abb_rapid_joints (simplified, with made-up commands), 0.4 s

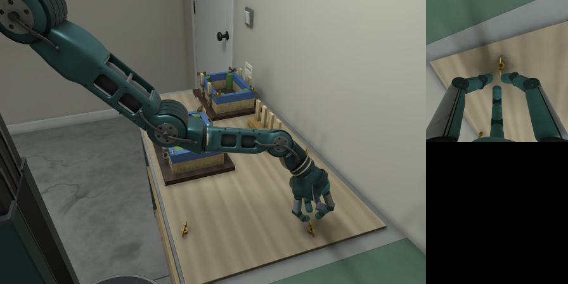R joints 18 37 47 -29 -39 -134, 640 -214 63, 20 -6 -98, -67 72 -18, 18, tips 0 -18 152, 15 9 153, -15 9 152. Torso joints 806. Base. Camera 202 -697 709, 26 79 -56, 95 -32 -2
MoveAbsJ [17.7,36.8,47.4,-28.9,-39.3,-134.1], v10, fine, tool0;
g_MoveTo 18.4;
Set_thumb [0.0,-17.8,152.3];
Set_index [15.2,8.8,152.7];
Set_middle [-14.9,8.6,152.5];
Set_torso [805.5];
Set_base [0.0,0.0,0.0];

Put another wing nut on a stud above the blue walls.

MoveAbsJ [17.9,37.4,45.2,-29.0,-38.1,-133.4], v30, fine, tool0;
g_MoveTo 18.6;
Set_thumb [0.0,-17.8,152.8];
Set_index [15.6,8.6,152.8];
Set_middle [-15.1,8.9,152.6];
